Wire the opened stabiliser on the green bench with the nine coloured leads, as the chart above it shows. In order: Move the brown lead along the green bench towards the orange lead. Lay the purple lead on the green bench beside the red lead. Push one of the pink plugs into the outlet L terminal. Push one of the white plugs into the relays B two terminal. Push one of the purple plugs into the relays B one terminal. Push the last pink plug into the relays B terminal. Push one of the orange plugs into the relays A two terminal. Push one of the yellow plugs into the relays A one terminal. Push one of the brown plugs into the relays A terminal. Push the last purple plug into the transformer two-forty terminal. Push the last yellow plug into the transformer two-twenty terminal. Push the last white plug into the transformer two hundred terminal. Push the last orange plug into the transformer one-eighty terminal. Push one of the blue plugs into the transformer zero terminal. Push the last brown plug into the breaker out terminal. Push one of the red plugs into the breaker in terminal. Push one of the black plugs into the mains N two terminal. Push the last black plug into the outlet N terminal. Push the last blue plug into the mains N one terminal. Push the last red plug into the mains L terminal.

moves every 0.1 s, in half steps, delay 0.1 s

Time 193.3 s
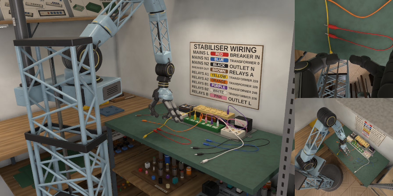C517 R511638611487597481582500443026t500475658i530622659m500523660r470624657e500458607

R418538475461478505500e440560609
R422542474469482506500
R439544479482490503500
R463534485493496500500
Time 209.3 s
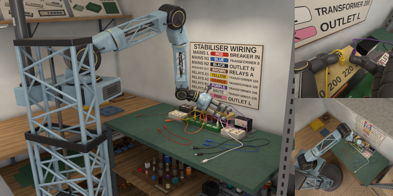C517 R609639640590544499501497400026t500475659i530621661m500523660r470623659e531500603

Rm500499500r500508491
Rr500507492
R498500501t500500501r500501499
R496498501r500497503
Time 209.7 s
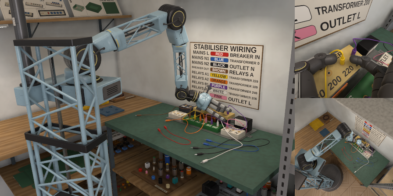C517 R609639640590544499500497400029t500472657i530625657m500523660r470629653e531500603

R487490503t500501501r500495505
R475482504t500502501
R463474511
R455468524t500502500
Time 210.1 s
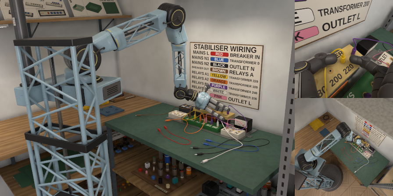C517 R606637641590544499501497400028t500473658i530625657m500523660r470626656e530498603

R448462537
R441458545
R442458527500498500500
R451464482499494498500
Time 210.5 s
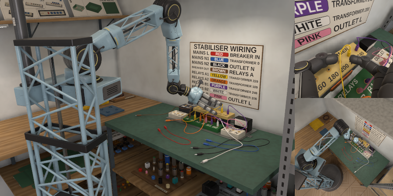C517 R596630647590544500501497400026t500474658i530625656m500523660r470625656e524491607

R459478430498486501500
R463492392498476507500
R464502371496472518500
R464508368494474535500
